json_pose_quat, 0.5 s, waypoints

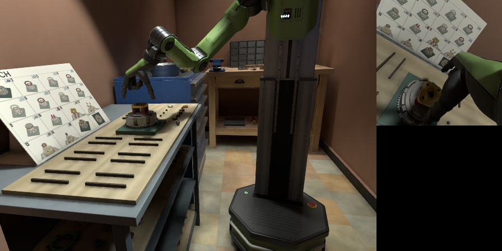R 495 -502 962, 0 -2 -100, 14 -99 2, 72, tips 15 -13 123, 15 106 124, 6 43 74, -10 40 66. Base. Camera 1219 21 1121, -87 -39 -31, -39 92 -5
{"arm": {"position": [0.495, -0.502, 0.962], "rotation": [0.010, 0.997, 0.070, 0.001], "gripper": 0.072, "thumb": [0.015, -0.013, 0.123], "index": [0.015, 0.106, 0.124], "middle": [0.006, 0.043, 0.074], "ring": [-0.010, 0.040, 0.066]}, "base": [0.000, 0.000, 0.000]}

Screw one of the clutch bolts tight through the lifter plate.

{"arm": {"position": [0.483, -0.446, 0.962], "rotation": [0.009, 0.988, 0.155, -0.001], "gripper": 0.042, "thumb": [0.015, 0.008, 0.117], "index": [0.015, 0.084, 0.116], "ring": [-0.010, 0.041, 0.065]}}
